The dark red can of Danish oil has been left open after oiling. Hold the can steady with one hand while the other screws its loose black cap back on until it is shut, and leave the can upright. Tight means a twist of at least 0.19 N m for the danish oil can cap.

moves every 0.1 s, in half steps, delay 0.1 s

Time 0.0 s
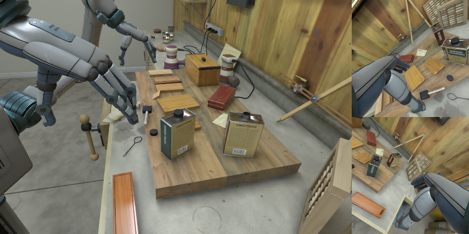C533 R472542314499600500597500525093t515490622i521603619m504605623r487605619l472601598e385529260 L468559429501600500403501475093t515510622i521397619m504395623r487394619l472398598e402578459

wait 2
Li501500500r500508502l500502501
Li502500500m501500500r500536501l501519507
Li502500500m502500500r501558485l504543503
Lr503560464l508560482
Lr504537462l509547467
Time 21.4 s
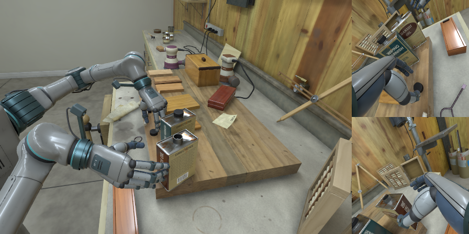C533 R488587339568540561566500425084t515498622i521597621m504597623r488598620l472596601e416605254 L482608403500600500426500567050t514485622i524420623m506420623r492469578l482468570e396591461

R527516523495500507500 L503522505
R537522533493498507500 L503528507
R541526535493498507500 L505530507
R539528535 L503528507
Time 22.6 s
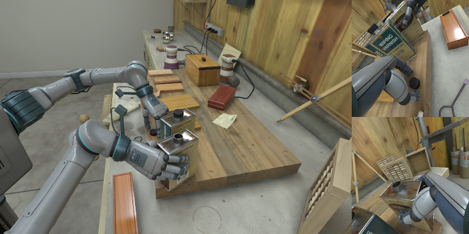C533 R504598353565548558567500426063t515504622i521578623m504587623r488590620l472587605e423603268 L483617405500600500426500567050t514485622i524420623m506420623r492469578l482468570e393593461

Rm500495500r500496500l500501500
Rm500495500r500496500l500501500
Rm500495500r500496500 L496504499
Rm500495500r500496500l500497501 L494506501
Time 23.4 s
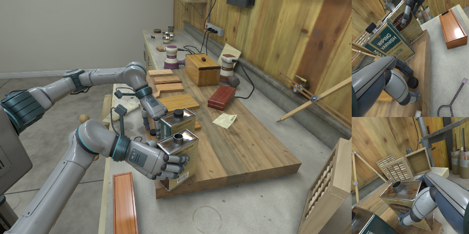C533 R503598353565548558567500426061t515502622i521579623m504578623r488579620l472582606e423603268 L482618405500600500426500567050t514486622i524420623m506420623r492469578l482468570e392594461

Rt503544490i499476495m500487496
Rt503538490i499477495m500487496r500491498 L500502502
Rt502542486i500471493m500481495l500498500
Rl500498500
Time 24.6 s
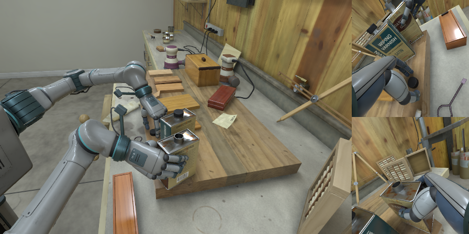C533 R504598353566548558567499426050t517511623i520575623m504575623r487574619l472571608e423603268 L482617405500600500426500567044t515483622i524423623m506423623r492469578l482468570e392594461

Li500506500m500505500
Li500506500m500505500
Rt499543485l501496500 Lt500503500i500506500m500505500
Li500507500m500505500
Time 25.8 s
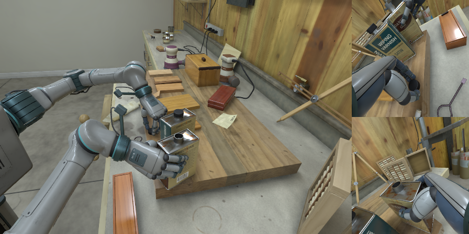C533 R504598353566548558567499426050t516511623i520575623m504575623r487574619l472571608e423603268 L482617405500600500426500567027t515484622i524443622m506441623r492469578l482468570e392594461

Li500498501m500500499
Li500501500m500499500
Li500504499
hold
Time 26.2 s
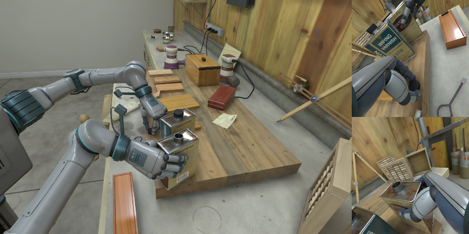C533 R504598353566548558567499426050t516510623i520575623m504575623r487574619l472571608e423603268 L482617405500600500426500567027t515485622i524444622m506441623r492469578l482468570e392594461

Lt500497500i500501500m500501500
Lt500490499i499502500m500504499r500500498l501500499
Rt496543484 Lt501485498i499504499m500506498r500501496l502501496
Lt501484497i498506498m499507497
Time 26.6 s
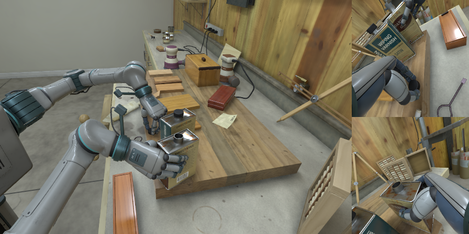C533 R504598353566548558567499426050t516510623i520575623m504575623r487574619l472572608e423603268 L482617405500600500426500567024t515483622i524444621m506442623r492469578l482468570e392594461

Lt501484497i498507498m499508496r500501496l502501496
Lr500501496l501501496
Lr500501496l501501496
Lt501484496r500501496l501501496
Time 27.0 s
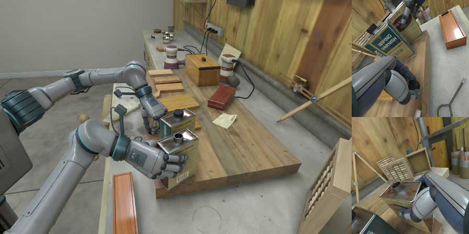C533 R504598353566548558567499426050t515510623i520575623m504575623r487574619l472572608e423603268 L482617405500600500426500567023t515482622i523445621m506443623r492470573l483470564e392594461

L502494500r500501496l501500497
L502478500r500501496l501500497
L503454496500500498500r500501496
L506432487501496496500r500501496l500499498
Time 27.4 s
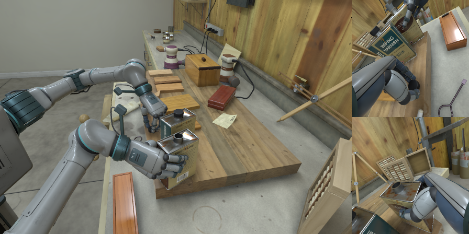C533 R504598353566548558567499426050t515510623i520575623m504575623r487574619l472572608e423603268 L482612405501600500426500567023t515482622i523445621m506443623r492472568l484470559e394593461

L512420476501490496500
L518408466501486494500
L518406463501484492500r500500497l500499499
Rt495543484i501472493r501494499 L519404461501484492500
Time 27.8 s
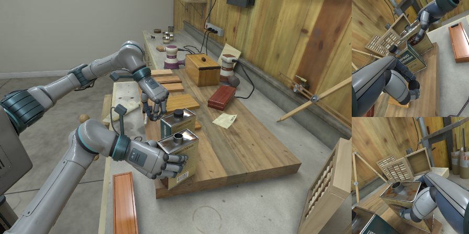C533 R504598353566548558567499426050t515510623i520575623m504575623r487574619l472572608e423603268 L485593399505600501420503560023t515482622i523445621m506443623r492472566l483469557e402585459

L521404459502484490500
L524410451502482490500
L524432451501484492500
L521462457501488494500
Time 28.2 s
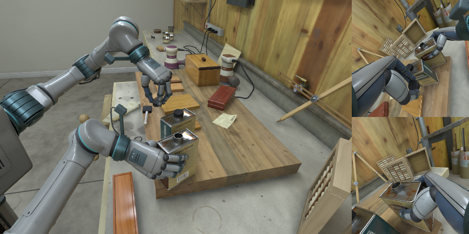C533 R503598353565548559567500426050t515510623i522575623m504575623r488574619l473572608e423603268 L489576390510599502414508550023t515482622i523445621m506443623r492472565l483469556e410576455

L518486465501492496500i499506498r500499498
L517494468501494496500
L517494468501494496500e525494482
L518494465501494496500e545518475
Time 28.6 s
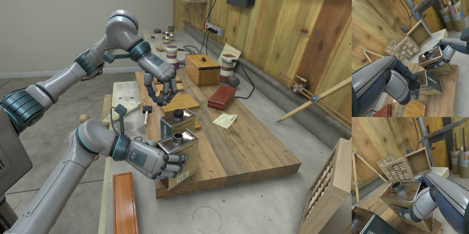C533 R503598353565548559567500426050t515510623i522575623m504575623r488574619l473572608e423603268 L493572382513599504411510545023t515482622i523445621m506443623r492471564l483469556e416570450

L521498457501494496500e561536466
L525502449501492494500t501483496e567538454
L527502446501490494500t501481495i499508497m500508496e564532448
L531500438501488494500t501478494i498509497m500510495e563528438
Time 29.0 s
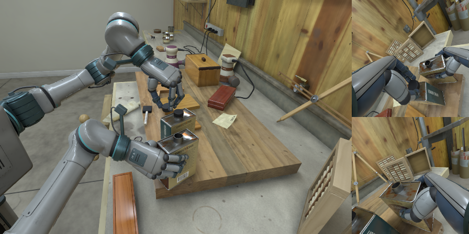C533 R503598353565548559567500426050t515510623i522575623m504575623r488574619l473572608e423603268 L498571372516599505409513540023t515482622i523445621m506442623r492471564l483469556e428575442

L537500425501488494500t501481495i498508497m500509495e566522420
L537502423501488492500t502480495i498509497m499510495e559518417
L529502438503490494500t502482496i498508498e542512430
L517500462501494496500t502479495i498508497e524504455
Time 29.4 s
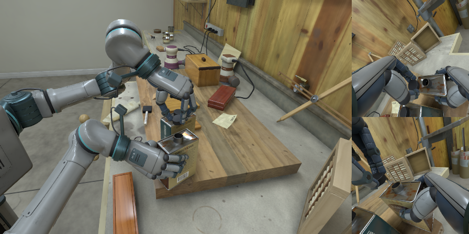C533 R504598353565548559567500426050t515510623i522575623m504575623r488574619l473572608e423603268 L507571356519598507406516531022t514481622i524445621m506442623r492471564l483469556e444581423

L507500483501496496500t502484497i498506498m500507497
L502500498
Lt502485497
hold
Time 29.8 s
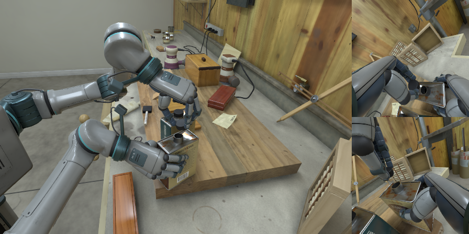C533 R504598353565548559567500426050t515510623i522575623m504575623r488574619l473572608e423603268 L507571354521598508406518529023t515481622i523444621m506442623r492471564l483469556e445581421

Rt496543483l500495500 L498506498
L492518497e502520500
L488526496e502532502
L489528494e502530500
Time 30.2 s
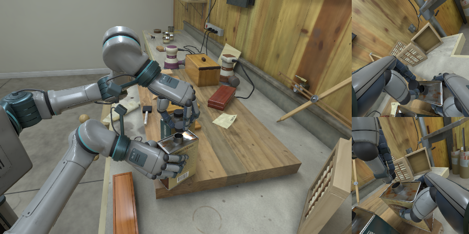C533 R504598353565548559567500426050t515510623i522575623m504575623r488574620l473572608e423603268 L506575353521597508406518529023t515481622i523444621m506442623r492471564l483469556e445585421

L490524496e500520502
Rt497543484i498472493 L496518497e500514502
L502510500e500508500
L506504501e500502500
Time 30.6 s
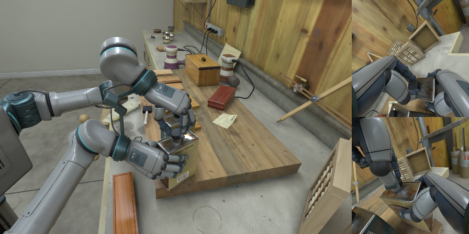C533 R504598353565548559567500426050t515510623i521575623m504575623r488574620l473572608e423603268 L505578353521597508406518529023t515481622i523444621m506442623r492471564l483469556e445588421

L508502501e502506498
L508500501500500502500e501504494
L508502503497500508500e505500497
Re500500500 L508502503493500517500t501482496i499508498m499508497e503492492
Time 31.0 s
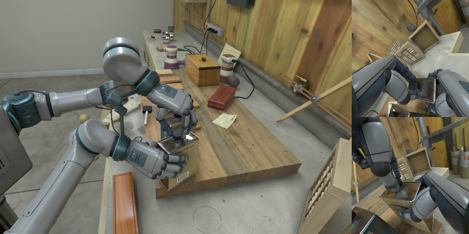C533 R504598353565548559567500426050t515510623i521575623m504575623r488574620l472572608e423603268 L506579353518598507406516529023t515482622i523445621m506442623r492471564l483469556e445589420

L508504503492500525500t502480495i499509497m499509496
L506504501491500527500t502477494i498509497m500510496
L504504501493500519500
L502502500496500510500t501484496i498506498m500507497
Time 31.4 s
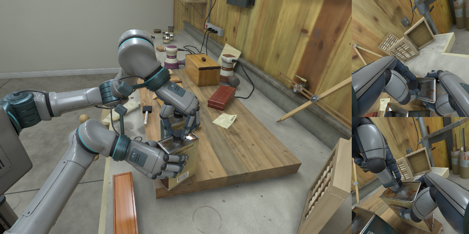C533 R504598353565548559567500426050t515510623i521575623m504575623r488574620l472572608e423603268 L506580353501600501404501529022t515481622i524445621m507442623r492471564l483469556e446586418

hold
Lt501483496m499508496
Lt502481495i498508497m499509495
L500500500t502478494i498509497m499511495
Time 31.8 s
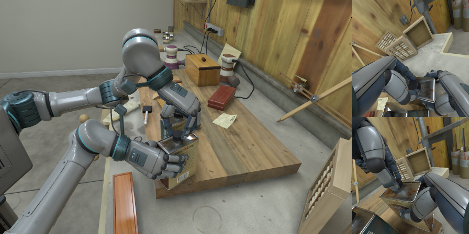C533 R504598353565548559567500426050t515510623i521575623m504575623r488574620l472572608e423603268 L506580353500600500404500529023t515482622i524445621m506442623r492471564l483469556e446586418

L500506500
L500510500t502481495i498508497m499509496
L502514500t502484497i499507498m500508497
L502500500t502482496i498508498m500509496
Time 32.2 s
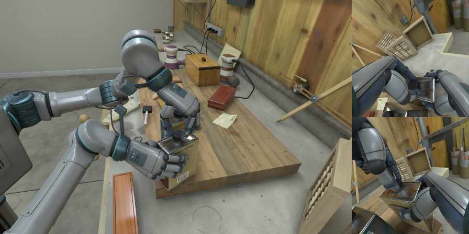C533 R503598353566548559567500426050t515510623i521575623m504575623r488574620l472572608e423603268 L506580353501600500404501529022t515481622i523445621m506442623r492471564l483469556e446587418

R502500500 Lt502481495i498508497
Rt498543483 Lt502480495m499510495
hold
hold
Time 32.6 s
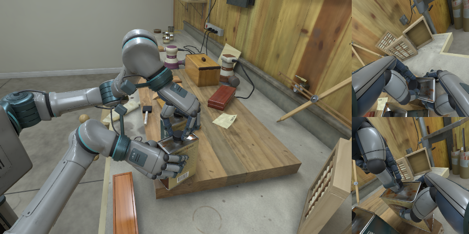C533 R504598353565548559567500426050t515510623i521575623m504575623r488574620l472572608e423603268 L506580353500600500404500529022t515481622i523445621m506442623r492471564l483469556e446587418

hold
L500502500500520500500t501485497i499507498m500507497
L498502498500538500500
Rt498539486i500474494m501484496r501495500 L498502498500546502500t501484496
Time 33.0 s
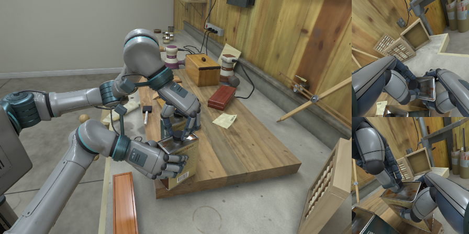C533 R504598353565548559567500426050t515511623i521575623m504575623r488574620l472572608e423603268 L506580353500600501409500542023t516481622i524444621m506442623r492471564l483469556e446588418

Rt497531490i500479496m501487497r501496500l500496500 L498502498500548502500t501481495i498509497m500509496
Rt497535488i500477495m501486496r500495499 L498502498500546500500t501479495i498509497m500510495e499502508
Rt497533490i499478496r500494499e500500500 L498502500498544500500i498510497e494490513
Rt497531491i500479496m501487497 L498502502498546502500t501478494e491482515
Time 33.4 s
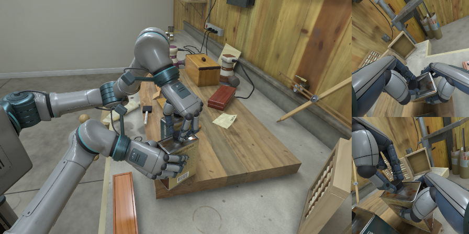C533 R504598353565548559567500426050t515510623i521575623m504575623r488575620l472572608e423603268 L506580352501600501427500568022t516481622i524445621m506442623r492471564l483469556e446589419

Rr501495499 L498502500500546502500e494480509
Rt497535488i500477495m501486496r501494499 L498502500500546500500e495478507
Rt497531491i499479496m500487497r500495499 L498502502500546500500
Rt497533490i499478496 L497502504500544502500t500480495i498507498m499509496
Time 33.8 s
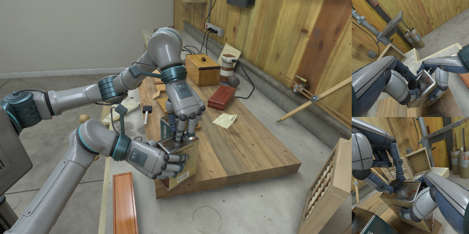C533 R504598353565548559567500426050t515510623i522575623m505575624r488574620l473572608e423603268 L505580352501600500458500591022t516481622i524445621m507442623r492471564l483469556e445583421

L498502502500544502500t500478494i498508497m499511495
Rt498537488i499476495m501485496r501494499 L498502502500546500500
Rt497536488 L498502502500546500500t500479494
Rt497531491i499479496m501487497r500495500 L498502502500546500500i498510497
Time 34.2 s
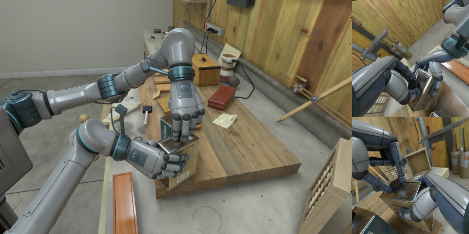C533 R504598353565548558567500426050t515510623i521575623m504575624r488574620l472572608e423603268 L504580352501600500488500599022t516481622i524445621m506442623r492471564l483469556e446581418

L497502504502546500500
L497502504502546502500t499483496i498508497m499510496
Rt497533489i500478495m500486496r501493499 L499502504500546502500t500481495i497509497m499511495
Rt498537488i500476495m500485496r501492499 L499502504500546500500t501480495
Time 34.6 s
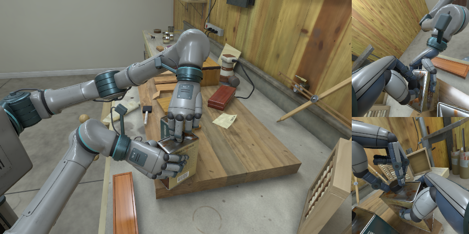C533 R504598353566548558567499426050t515510623i521575623m505575624r487574620l472572608e423603268 L503580353500600500523500597022t515480621i524445621m506441623r492471564l483469556e447575412

Rt497533489i500478495m500486496 L499502504502544500500t500485497i498507498m500509496
Rt497532490i499479496m500487496r500493499 L499502504502528500500t500495499i500502499m500503499r500500499
Rt497535488i499477495m501486496r500492499l500496500 L502502502500514498500t500501500i501499500m500499500r500500501
Rt498539486i499475494m501485495r500492498 L505502507500508500500t500503500i500497501m500497500r499500500
